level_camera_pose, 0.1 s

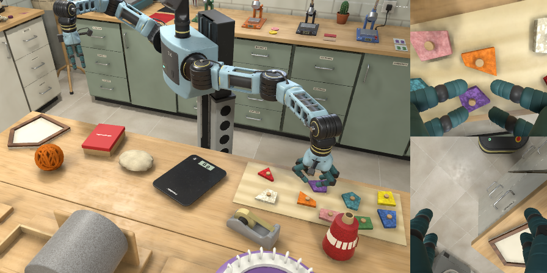R -565 634 1463, 0 100 0, 44 0 -90, 112, tips 19 -66 131, 19 66 131, -19 66 131, -19 -66 131. L 345 774 832, 3 100 5, -86 0 51, 23, tips 19 20 109, 19 -19 109, -19 -19 109, -19 19 109. Base. Camera 851, 0 58 81, 100 0 0
R359658616500600500544500410112t500500500i500500500m500500500r500500500 L586694458503600505414500551023t500500500i500500500m500500500r500500500 B500500500

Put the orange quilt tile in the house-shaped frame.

R359659616 L586701458503600504418500557023t500499500
